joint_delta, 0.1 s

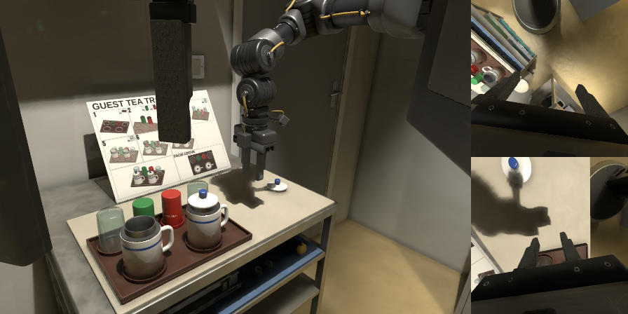R joints 93 54 -120 119 -65 -11 99, 412 -360 118, 0 0 -100, -81 59 0, 41. L joints 138 37 -115 138 -66 29 -171, 372 240 388, 0 0 -100, 0 100 0, 110. Torso joints 871. Base. Camera 286 361 442, 22 -91 -36, -97 -24 2

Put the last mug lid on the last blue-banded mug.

R481588486482523484392500 B500500500
